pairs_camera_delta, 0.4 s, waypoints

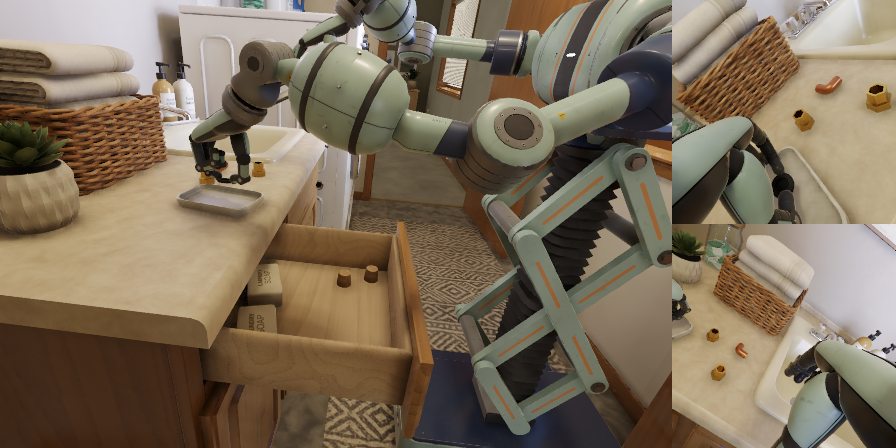R -45 -310 758, -7 90 42, -99 -10 6, 96, tips 15 -12 123, 21 106 124, 4 106 125, -13 107 122. L -191 -69 592, -7 90 42, 90 24 -36, 11, tips 17 -28 107, 18 -63 108, 6 -44 65, -10 -42 58. Camera 403, 7 -90 -42

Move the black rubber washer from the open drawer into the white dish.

R: position x=+0 y=+0 z=+0 | L: position x=-5 y=+30 z=+13 rotation rx=-0.3 ry=-0.1 rz=+0.3 grip=-4 thumb thumb_x=+0 thumb_y=-2 thumb_z=-1 index index_x=+1 index_y=+5 index_z=-2 middle middle_x=+0 middle_y=+0 middle_z=+0 ring ring_x=+0 ring_y=+1 ring_z=+1
